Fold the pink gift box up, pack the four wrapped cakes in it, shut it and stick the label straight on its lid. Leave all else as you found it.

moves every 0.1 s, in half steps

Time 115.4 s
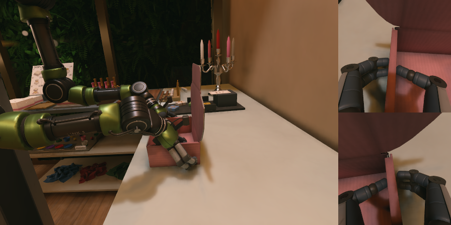C519 R511581371562578490491495401016t500480625i512514631m488514630e392528339 L505578429573568500497503400010t500510625i512483632m488483631e380529446

Rt500501503m500504501 Lt500502501m500500501
Rt500498503i500505500m500505501 Lt500507503i500497499m500498500
Rm500504500 Lt500508504i500498499
Lt500507504i500499499
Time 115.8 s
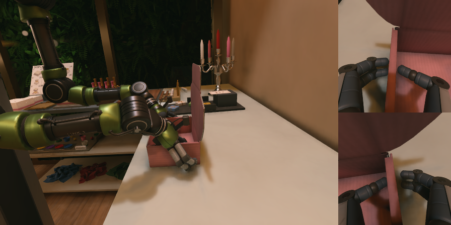C519 R511581371562578490491495401023t500479629i512520631m488520631e392528339 L505578429573568500497503400018t500516627i512480632m488481631e380529446

Lt500505502i500500499
hold
hold
hold
R494520502499496486500t500499500m500501500 L492526499494500489500t500502500i500499500m500499500
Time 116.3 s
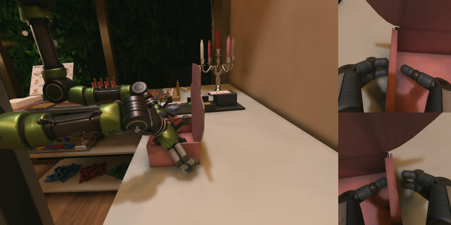C519 R511581371562578490491495401025t500479629i512521631m488521630e392528339 L505578429573568500497503400023t500520629i512480631m488480631e380529446

R495510504501494486500t500498500i500501500m500502500 L493518501495498494500t500503500i500498500m500498500
R495498507504492486500 L493508501495498497500
R495484507504492486500t500498500i500502500 L496494501497500497500t500503500i500497500m500497500
R495476507504492489500m500501500 L497486503499500496500m500498500
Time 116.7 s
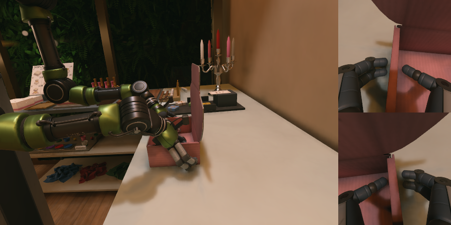C519 R511580372563577494494497400028t500477629i512522631m488523631e390528339 L504578429570571500499501400028t500523629i512478631m488478631e379529446

R495470507504492489500 L497480503500500497500
R495476504 L495482504
R496488501502498496500
L498496501
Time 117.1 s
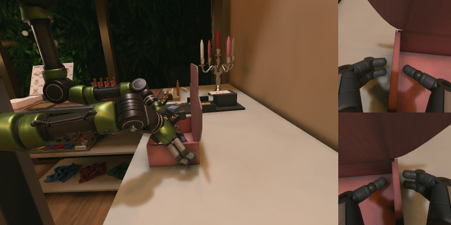C519 R511576373567574497497499400030t500476630i512523631m488523631e388528338 L504576430570571501499501400031t500525629i512477631m488477631e378529446

hold
hold
hold
hold
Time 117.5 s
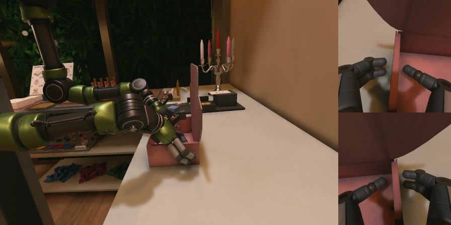C519 R511576372567574497497499400030t500476630i512523631m488523631e388528338 L504576430571571500499501400031t500525629i512477631m488477631e378529446

R489488499502498496500i500499500m500499500 L504488499499502498500i500501500m500501500
R480474498502498493500 L510474497497504500500t500499501
R470460498504496492500 L515460496496504501500
R469448500 L510450497497504503500t500499500
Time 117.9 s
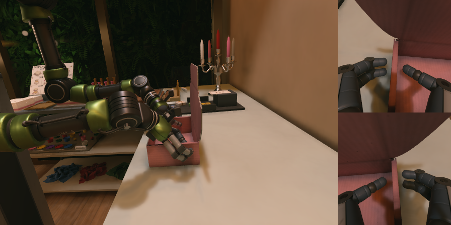C519 R508571372569572499498500400029t500476630i512522631m488522631e385529338 L506571429571571498498500400029t500524630i512477631m488478631e380529446

R469438500503498503500 L502438499499502508500
R473430499502500512500 L493430501500500516500
R478440502500502518500 L483438498502498519500
R485456507497504521500 L479456494505498522500
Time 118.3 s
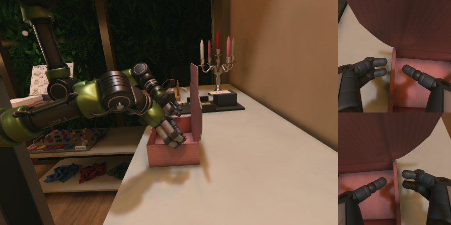C519 R503561372564576500498501400029t500476630i512522631m488522631e383529337 L505561429565576498498500400029t500524629i512477631m488478631e383529446

R489478524494506521500 L480478475506496521500
R490494542493506516500 L483494460508494516500
R490508547495504512500 L487508456507494512500
R490514539496504508500 L490512462
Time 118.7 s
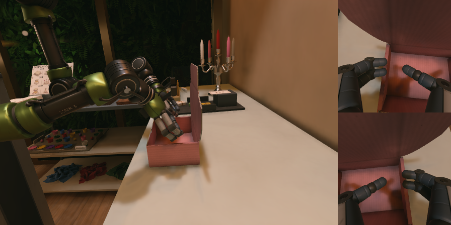C519 R502560378557582495495497400029t500476630i512522631m488522631e387528339 L502560423557582503500504400029t500524629i512477631m488478631e385529446

R493516524497502505500t500501500 L494516477503498503500
R496518511 L497518487
R497522503 L497522497
R497524500 L499526498
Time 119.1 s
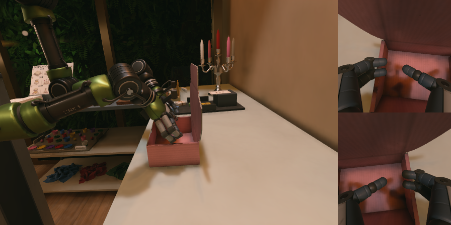C519 R501564381555583493495495400028t500477629i512522631m488522631e388528340 L502563421556583504501505400029t500524629i512477631m488478631e385529445

R497528500 L497528500
R497530500 L497532500
R497536500m500501501 L497536500m500499501
R497542500 L497542500
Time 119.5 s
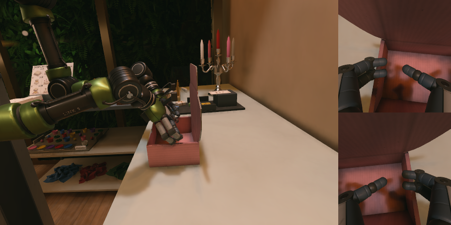C519 R502565381556582493495494400028t500477629i512522631m488521627e389528340 L502565421557582505501506400028t500524629i512477631m488479627e385529445

Rm500502504
R494540499 L494540499m500498505
Rm500502507 Lm500498507
Rm500502508
